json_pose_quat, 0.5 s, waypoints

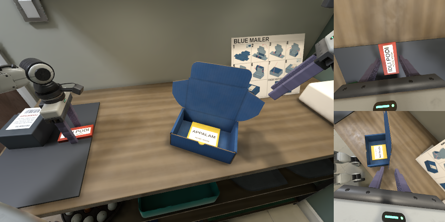R 594 -145 229, 7 41 -91, 96 -28 -5, 39. L 380 493 22, 0 0 -100, -83 -56 0, 71. Base. Head 20 42. Camera 149 29 472, 70 26 -67, 34 -94 0
{"right": {"position": [0.594, -0.145, 0.229], "rotation": [0.145, -0.786, -0.581, -0.154], "gripper": 0.039}, "left": {"position": [0.380, 0.493, 0.022], "rotation": [0.001, 0.883, -0.469, -0.001], "gripper": 0.071}, "base": [0.000, 0.000, 0.000], "head": [0.351, 0.732]}

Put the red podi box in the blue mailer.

{"right": {"position": [0.593, -0.145, 0.229]}, "left": {"gripper": 0.064}}
